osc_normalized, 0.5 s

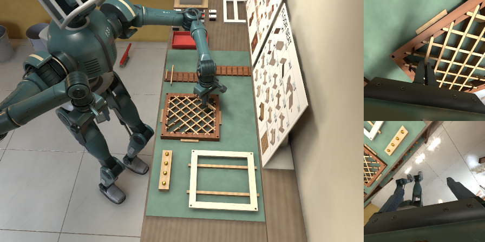R 360 -298 1188, 0 0 -100, 0 -100 0, 110. L 491 218 911, -1 1 -100, -27 -96 0, 5. Base. Camera 972 -673 2057, -35 51 -79, 84 55 -2

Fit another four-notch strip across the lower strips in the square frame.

[0.000, 0.000, 0.000, 0.000, 0.000, 0.000, -1.00, 0.002, 0.002, -0.033, -0.018, 0.009, 0.001, 1.00, 0.000, 0.000, 0.000]
